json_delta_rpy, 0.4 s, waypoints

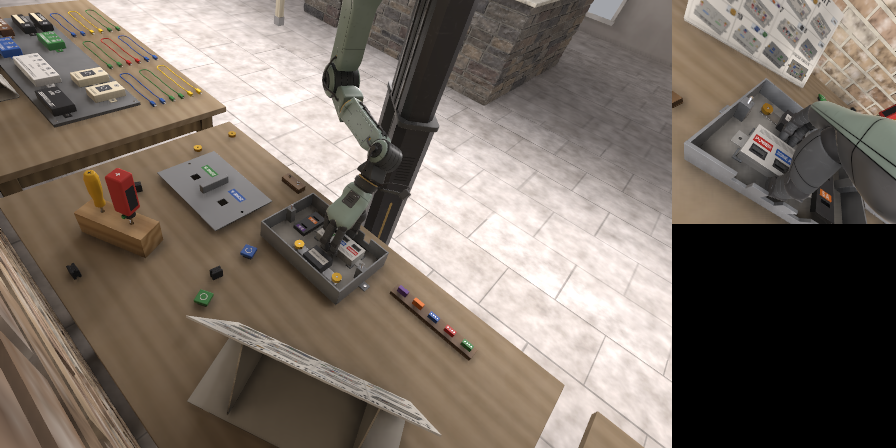R 69 363 44, 1 -1 -100, 70 71 0, 66, tips 19 13 149, 31 99 150, 8 97 150, -13 48 77. Base. Camera 245 1070 835, -14 -69 -71, -99 3 17

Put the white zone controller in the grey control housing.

{"arm": {"position": {"x": 5.4, "y": -0.8, "z": 14.0}, "rotation": {"roll": -0.1, "pitch": 0.1, "yaw": 0.0}, "grip": 0.58, "thumb": {"thumb_x": 0.0, "thumb_y": 0.1, "thumb_z": -0.1}, "index": {"index_x": 0.0, "index_y": -0.1, "index_z": 0.0}, "middle": {"middle_x": 0.0, "middle_y": 2.8, "middle_z": 0.2}, "ring": {"ring_x": 0.0, "ring_y": 0.2, "ring_z": 2.8}}, "base": {"forward": 0.1, "left": 0.0, "turn_left": 0.0}}
